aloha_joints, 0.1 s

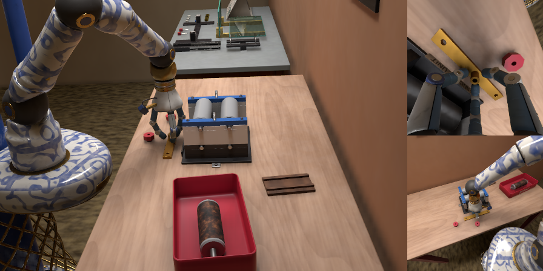R joints 10 39 68 123 -49 52 -42, 326 264 27, 1 0 -100, -64 77 0, 29, tips 0 -23 146, 19 11 146, -19 11 146. Torso joints 467. Base. Camera 934 -811 627, -38 81 -44, 92 39 -6
[0.173, 0.687, 1.193, 2.147, -0.858, 0.903, -0.727, 0.20, 0.000, -0.023, 0.146, 0.019, 0.011, 0.146, -0.019, 0.011, 0.146, 0.467, 0.000, 0.000, 0.000]

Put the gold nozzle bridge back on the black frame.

[0.171, 0.687, 1.189, 2.149, -0.862, 0.899, -0.723, 0.22, 0.000, -0.024, 0.146, 0.020, 0.012, 0.147, -0.020, 0.012, 0.147, 0.467, 0.000, 0.000, 0.000]
